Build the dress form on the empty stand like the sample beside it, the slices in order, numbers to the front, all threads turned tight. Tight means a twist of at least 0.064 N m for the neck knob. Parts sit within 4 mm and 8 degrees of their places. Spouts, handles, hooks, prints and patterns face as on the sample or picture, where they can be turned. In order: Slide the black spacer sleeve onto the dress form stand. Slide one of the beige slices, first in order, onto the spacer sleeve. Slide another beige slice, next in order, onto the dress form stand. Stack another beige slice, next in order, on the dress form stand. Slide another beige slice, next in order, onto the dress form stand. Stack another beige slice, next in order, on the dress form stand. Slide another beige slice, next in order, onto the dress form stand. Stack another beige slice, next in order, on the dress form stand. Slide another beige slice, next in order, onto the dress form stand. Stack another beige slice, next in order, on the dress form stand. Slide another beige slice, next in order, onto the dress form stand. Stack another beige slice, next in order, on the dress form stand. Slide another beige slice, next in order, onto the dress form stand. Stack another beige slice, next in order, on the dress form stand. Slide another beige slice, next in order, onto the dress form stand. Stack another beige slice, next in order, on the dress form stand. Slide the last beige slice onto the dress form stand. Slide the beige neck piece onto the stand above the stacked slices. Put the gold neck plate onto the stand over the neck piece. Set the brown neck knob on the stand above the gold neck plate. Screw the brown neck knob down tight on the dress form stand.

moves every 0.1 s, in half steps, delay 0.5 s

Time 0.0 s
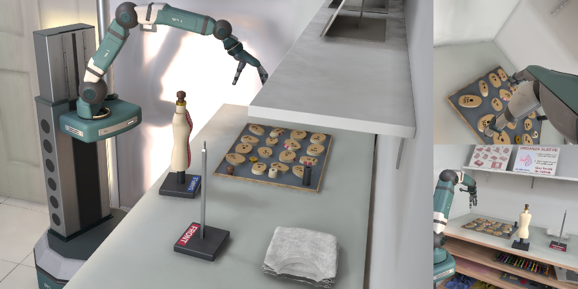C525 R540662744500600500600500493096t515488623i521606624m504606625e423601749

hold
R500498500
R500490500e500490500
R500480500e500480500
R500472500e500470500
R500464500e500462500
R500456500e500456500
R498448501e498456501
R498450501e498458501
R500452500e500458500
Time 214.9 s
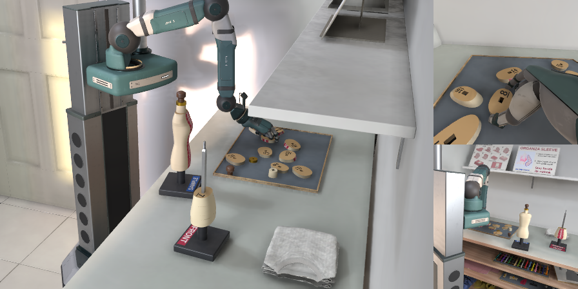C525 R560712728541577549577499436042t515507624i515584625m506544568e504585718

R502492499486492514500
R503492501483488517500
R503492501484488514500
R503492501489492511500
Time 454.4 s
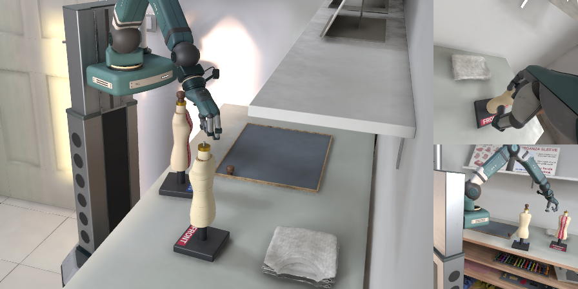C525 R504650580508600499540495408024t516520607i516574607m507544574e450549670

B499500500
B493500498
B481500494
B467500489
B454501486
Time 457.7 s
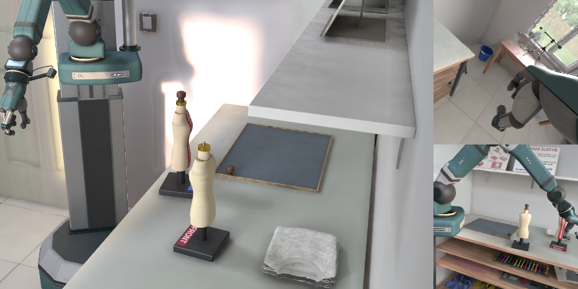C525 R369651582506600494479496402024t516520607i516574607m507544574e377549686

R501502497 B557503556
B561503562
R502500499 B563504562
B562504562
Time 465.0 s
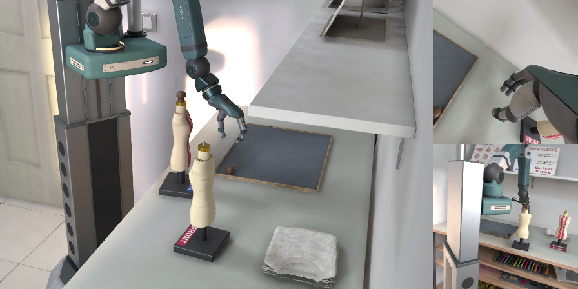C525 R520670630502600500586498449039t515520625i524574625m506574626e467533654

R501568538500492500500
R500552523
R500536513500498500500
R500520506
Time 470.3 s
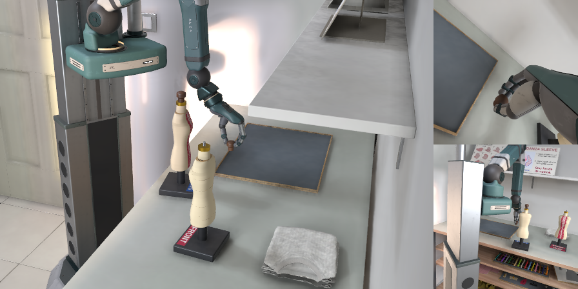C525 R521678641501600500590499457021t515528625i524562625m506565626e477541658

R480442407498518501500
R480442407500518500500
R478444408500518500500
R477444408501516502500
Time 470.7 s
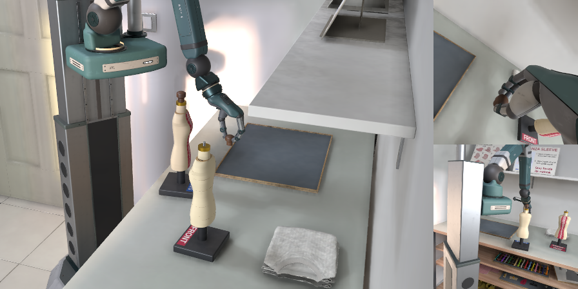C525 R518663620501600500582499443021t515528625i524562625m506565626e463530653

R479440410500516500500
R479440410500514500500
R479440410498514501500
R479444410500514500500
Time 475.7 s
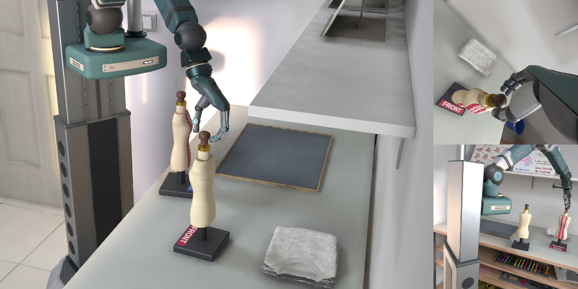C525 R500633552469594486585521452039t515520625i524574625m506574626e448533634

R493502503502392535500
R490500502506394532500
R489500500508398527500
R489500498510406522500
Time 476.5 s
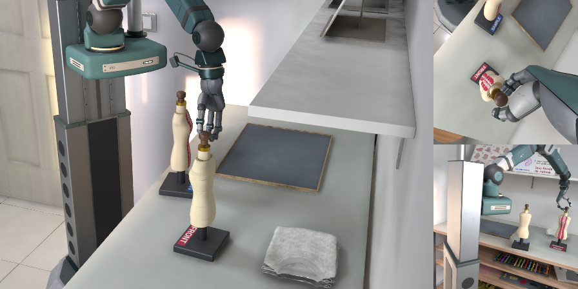C525 R500633553487573433533567567039t515520625i524574625m506574626e453538632

R499500498503486501500t500505500i500495500m500494500
Rt500505500i500495500m500499500
R500498500t500505500i500495500m500500499
Rt500501500i500499500m500497499
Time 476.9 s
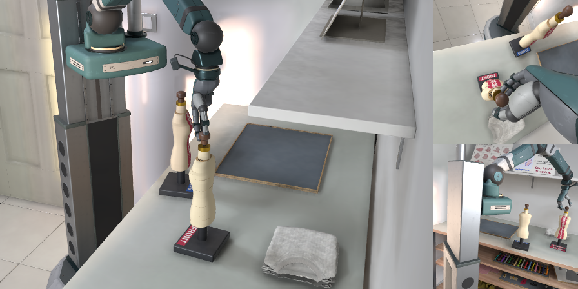C525 R499633553517578440480563576037t515521625i524573625m506573626e453540630

Rt500505498i499497499m500494498
Rt500506498i499496499
R500500500500508500500
R503500501500522500500
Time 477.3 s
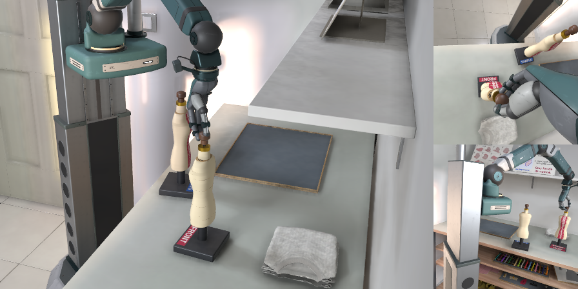C525 R499633553523580445469560574024t516528625i524567626m507568626e453541629

R507500502500550500500
R509500501500584500500i500497499
R513500500500608500500
R514500497500616500500
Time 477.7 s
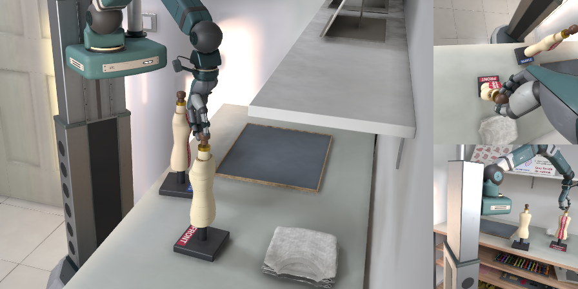C525 R499633553523580444470560574023t515529624i524566626m507567626e453541629

R512500493500616500500
R510500492500616500500t501505499
R509500490499618498500
R507500489497618499500t501506499
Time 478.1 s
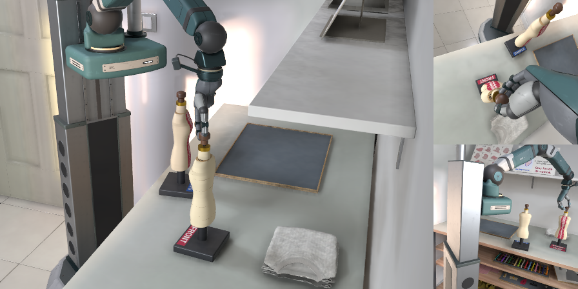C525 R499633553502580440498560580023t515529624i524566626m507567626e455543629

R504500488500618500500
R501500487500616500500
R499500485500616500500
R495498487500618500500
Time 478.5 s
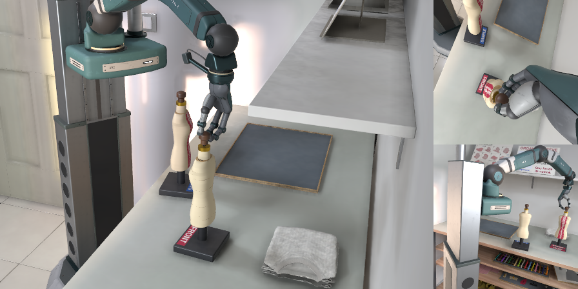C525 R500633553455580460559560554023t516529624i524566626m507567626e458553625

R493498488500618500500
R490500491497616499500
R489500493497616499500
R487498494500616500500
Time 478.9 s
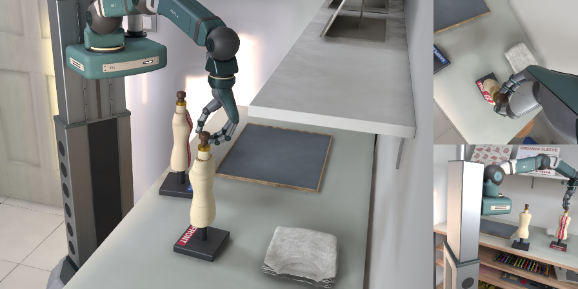C525 R501634552440580508579560490023t516528625i524566625m507567625e459563620

R488498496500618500500
R487498500500618500500
R486498503500616500500
R489500504500616500500
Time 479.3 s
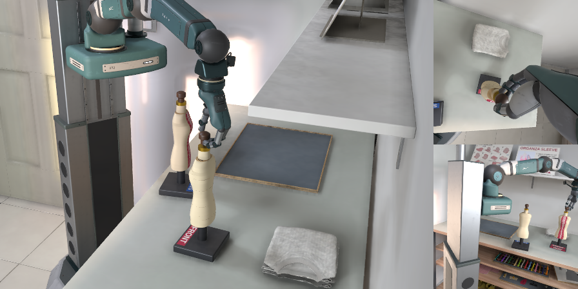C525 R500634551467580551543560433023t516528625i524566625m507566625e456564617

R490498508498618501500
R491498510500618500500
R495500510500616500500
R498500511500616500500
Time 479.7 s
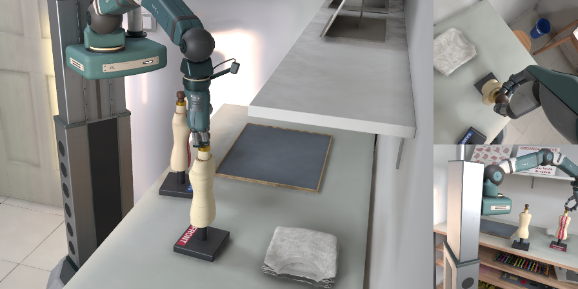C525 R500634551523580556469560427023t516529625i524566625m507567626e450552620

R500500513500616500500
R502500512500618500500
R503500509500598500500
R504500505500566500500
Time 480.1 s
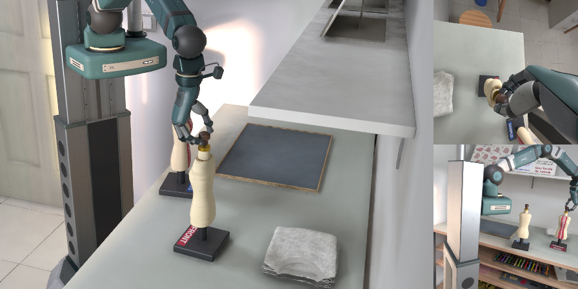C525 R499634551555580524427560468023t516528625i524566625m507567626e449544624

R503498503503536501500t500505498m500496499
Rm500497499
R500500500500504500500m500496499
hold
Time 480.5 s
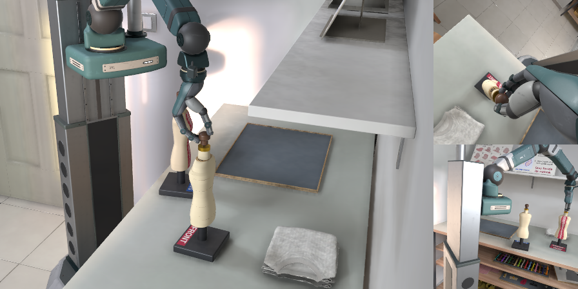C525 R499634552554580473428561535023t515529625i524566625m507567626e449539629

Rt500504499
R499500498500492500500t500502500i500499500m500498500
R499498496500478500500t500501500i500501500m500501500
R497498493500450500500t500498500i500502500m500502500
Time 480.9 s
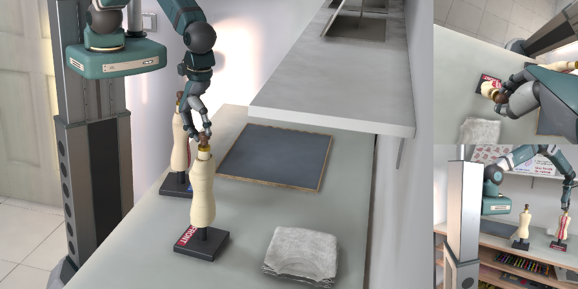C525 R499634552543580458443560556023t515529624i524566625m507567626e451540629

R496500489500414500500t500496500i500504500m500504500
R496500489500392500500t500494500i500505500m500505499
R498500488500384500500
R501500487500382500500t500497500m500501499
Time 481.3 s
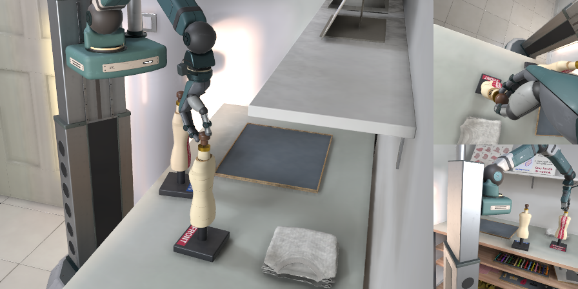C525 R499634552543580458442560555023t515528624i524566626m507567626e451540629

R506500487500382500500
R507502489500384500500t500499500m500499500
R510500492499384498500
R511500494499382498500
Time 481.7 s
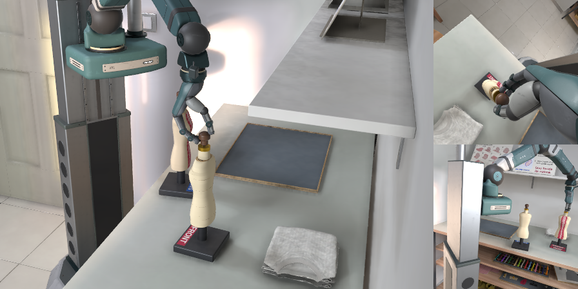C525 R499633552559580488422560516031t515525624i524570626m507571626e449541627

R514500497500382500500
R515500499500384500500
R513500501500384500500
R510500505500382500500
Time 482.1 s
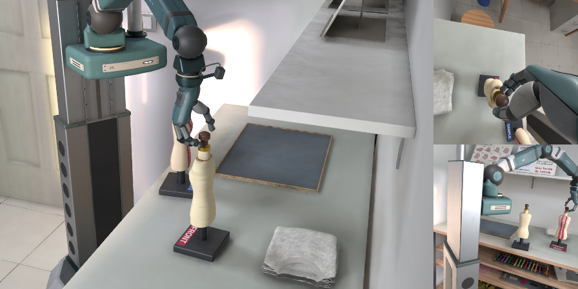C525 R499634551543580542442560445035t515522624i524573626m507572625e450550621

R511500507500382500500
R510500509500384500500
R507500512500384500500
R503500514500384500500
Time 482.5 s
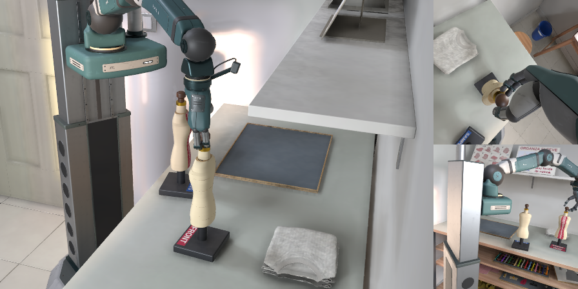C525 R500633551496580560505560420036t515522624i524573626m507572625e454561618

R500500513500384500500
R499500513500382500500
R496500512500382500500
R493498511500384500500
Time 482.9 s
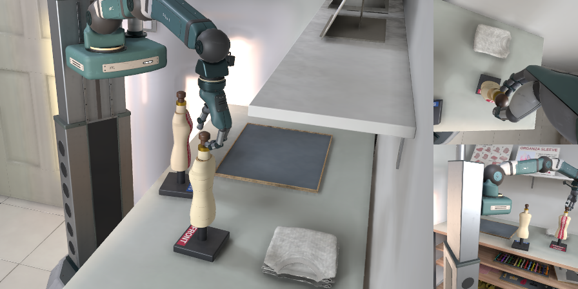C525 R501634551451580536564560453036t515522624i524573626m507572625e458566618

R491498510500384500500
R490498508500384500500
R489500506500382500500
R488500502500382500500
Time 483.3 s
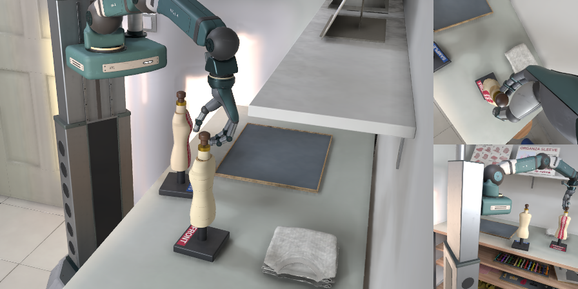C525 R501634552441580486578560518036t515522624i524573626m507572625e459557623

R487500499500384500500
R489498498500402500500t500504500i499494499m500495500
R491498499501432502500
R496500500501464502500t500504500i500494500m500495500
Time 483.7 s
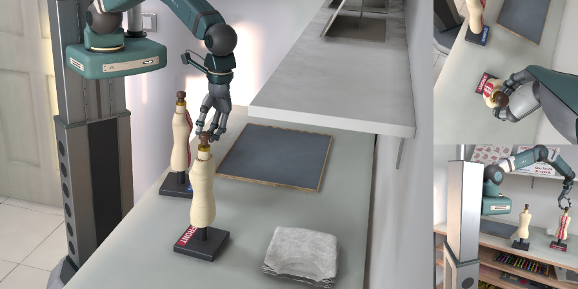C525 R500634553473580446537560571036t515522624i524573626m507572625e456547628

R499500498500486500500t500504500i500496500m499500500
Ri500499500m500501500
Rt500503500i500501500
Rt500504500
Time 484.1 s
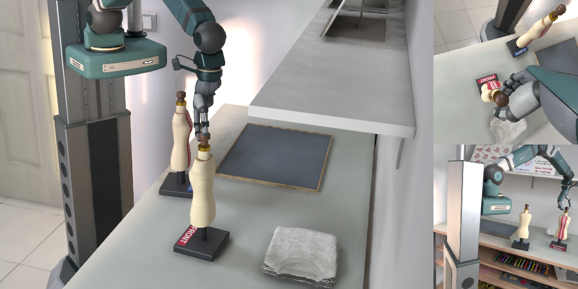C525 R499634552514580441482561577034t515522624i524571626m507571625e453541629

hold
R501500502500504500500t500499500i500499500m500499500
R501500502500516500500t500503499i499496499m500497499
R503502501500532500500t500506498m500496499
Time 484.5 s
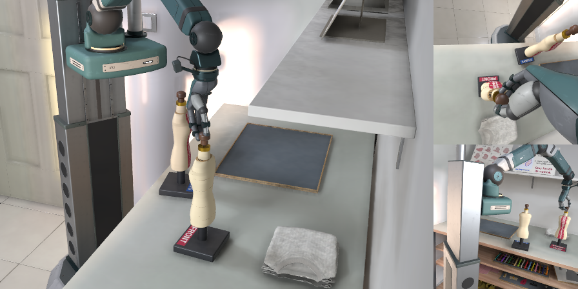C525 R499633552524580444469560573025t515528624i524568625m506569625e453541630

R509500501500566500500
R513500501500598500500
R515500499500614500500t501505499
R514500497500618500500
R512500493500618500500i500496499
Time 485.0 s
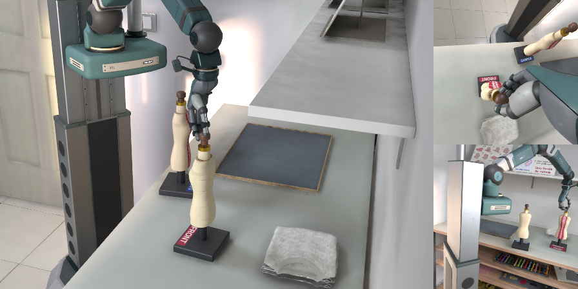C525 R499633553521580443473560575024t515529624i524567625m507569625e453541630

R512500491500616500500
R508500488500616500500
R506500487500616500500
R503500486500618500500
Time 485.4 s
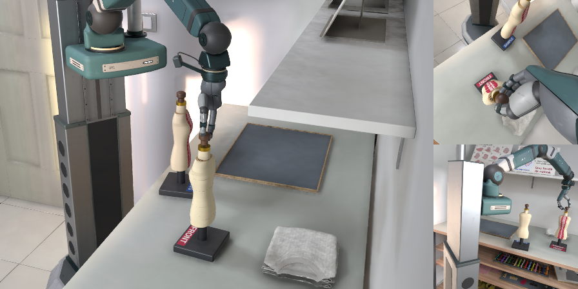C525 R500634553477580445531560574023t516530624i524567625m507568625e457548627

R499500485497618499500
R497500486497616499500
R495500487500616500500
R491500488500618500500
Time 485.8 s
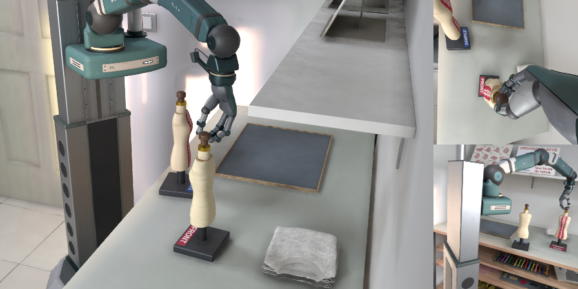C525 R500634552442580482576560524023t516530624i524567625m507568625e459560622

R490500491500618500500
R489500493500616500500t499506499i499498500
R487500494500616500500
R487500499497618499500
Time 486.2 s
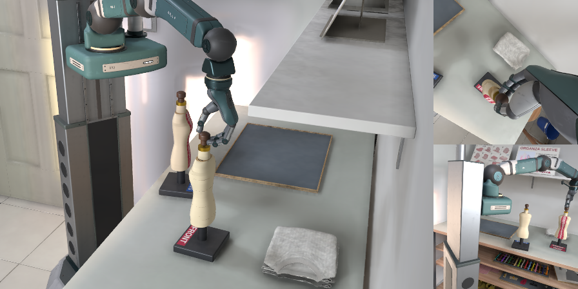C525 R501634552449580532568560458023t516529624i524567625m507568625e457566618

R485500501497616499500
R487500505500616500500
R489500506500616500500
R490500508500618500500
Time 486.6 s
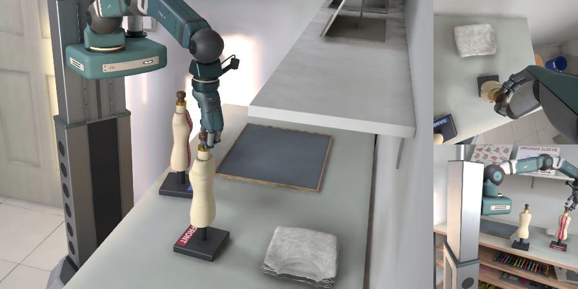C525 R500634551485579559520561423023t516529624i524566625m507568625e454562617

R492500512500618500500
R494500513500618500500
R499500513502616499500
R500500513502616499500
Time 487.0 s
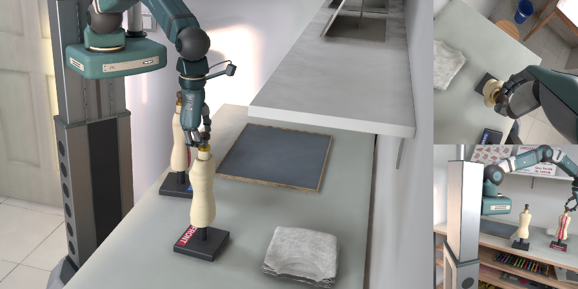C525 R499634551540580545447560440023t515529624i524566625m507568625e449548622

R504500511502612499500
R503500509502584499500
R502500506500550500500
R503500501500524500500
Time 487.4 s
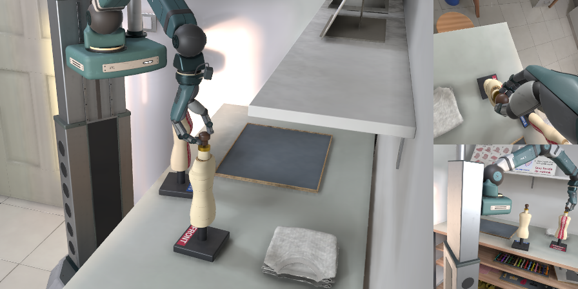C525 R499634551560580505421560493023t515529624i524566625m507568625e448542626

hold
R500500500
hold
R500500500501496502500t501504499
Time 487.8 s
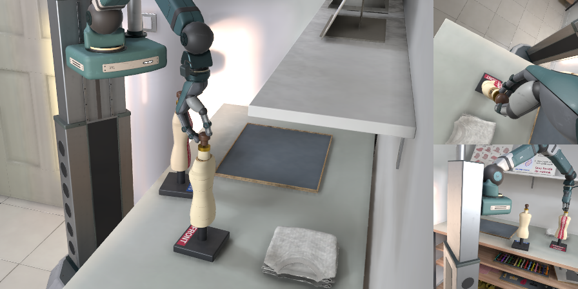C525 R499634552546579460440561552023t515530624i524567626m507568625e450539629

R499500498501484502500t500501500i500499500m500499500
R499500496500468500500t500499500i500501500m500501500
R497500493500434500500t500497500i500503500m500503500
R496500489500400500500t500495500i500505500m500505500
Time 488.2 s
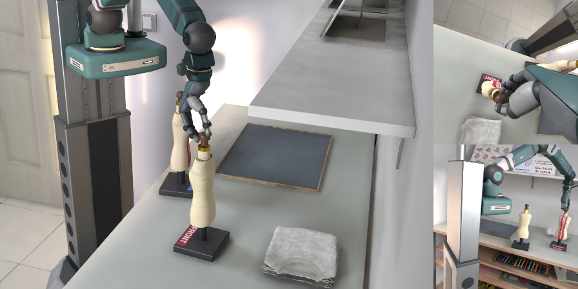C525 R499634552543579457444561556023t515530624i524567626m507568625e451539629

R497502486500386500500t500493500i500505500m500506500
R500500487500384500500i500503500m500501500
R504500488500382500500
R507500489500382500500
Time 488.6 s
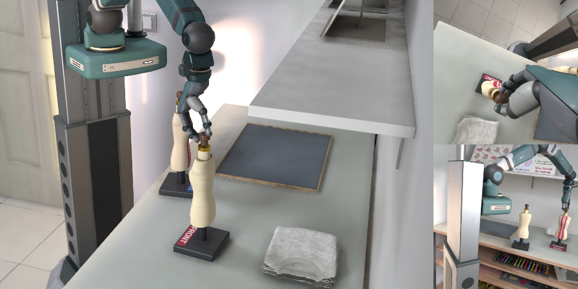C525 R499634552547580463437560549024t515529624i524567626m507569626e450540629

R509500490500382500500
R510500492500384500500
R511500496499384498500i500499500
R512500498499382498500
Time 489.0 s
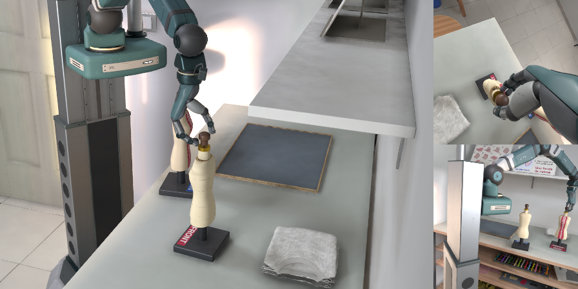C525 R499634551559580514422560482036t515522624i524573626m507574625e449544624

R513500501500382500500
R514500503500384500500
R513500506500384500500
R510500509500382500500
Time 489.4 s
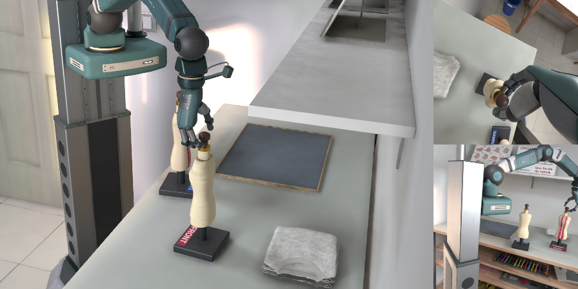C525 R500634551528580554463560429036t515522624i524573626m507572625e451554620

R506500511500382500500
R504500511500382500500
R503498514500384500500
R500498513500384500500
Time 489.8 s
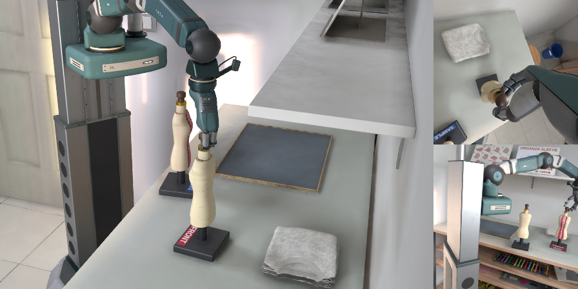C525 R500634551483580558522560423036t515521624i524572626m507572625e454562618

R499500513500384500500
R494500513500384500500
R491500510500384500500
R490498508500382500500
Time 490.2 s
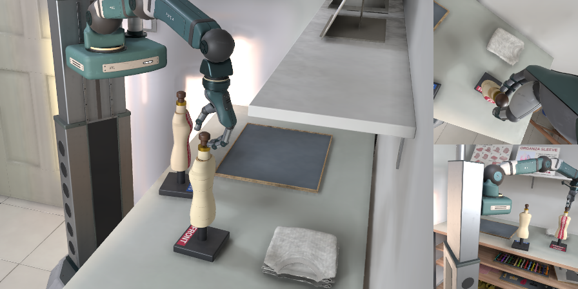C525 R501634552443580518576560476036t515521624i524572626m507572625e459563620

R489500506500382500500
R487500505500382500500
R486500503501384502500
R487498499501390502500t500505500i500494500m500495500
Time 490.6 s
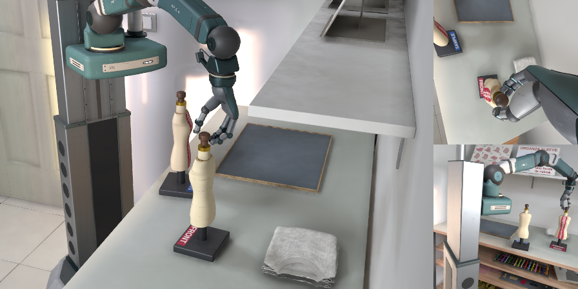C525 R500634553446580474572560534036t515521624i524572626m507572625e459556623

R490500497500418500500
R495500498500448500500t500505500i500494500m500495500
R499500498500476500500t500504500i500494500m500494500
Rt500504500i500498500m500499500
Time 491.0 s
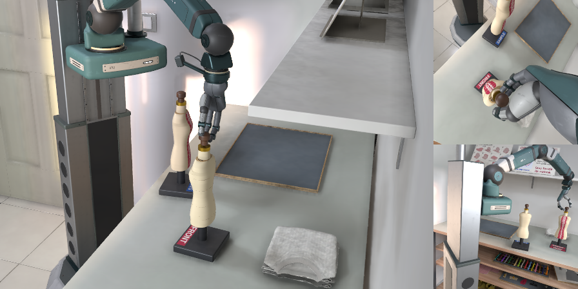C525 R500634553485580441520561577036t515521624i524572626m507572625e456545628

Rt500504500
Rt500503499i499496499m500497499
Rt500506498i499493498m499494498
hold
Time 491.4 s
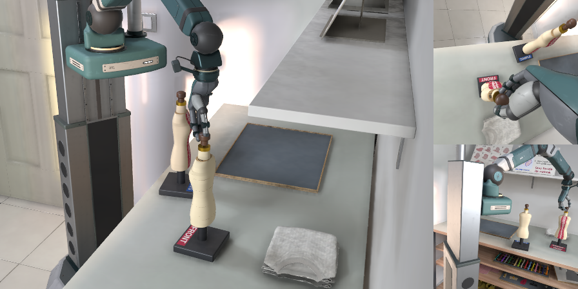C525 R499634553522580444472560574026t515526624i524567626m507568626e453541630

R500498500500508500500
R503498501500522500500
R507498502500548500500t501505499
R511498500500584500500
R513498500500608500500
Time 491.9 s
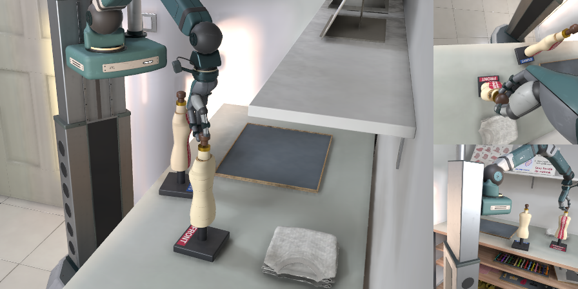C525 R499634553523580444469560574022t515529624i524565626m506567626e453541629

R514498497500616500500
R512500493500618500500
R512498491500618500500
R509498490500616500500
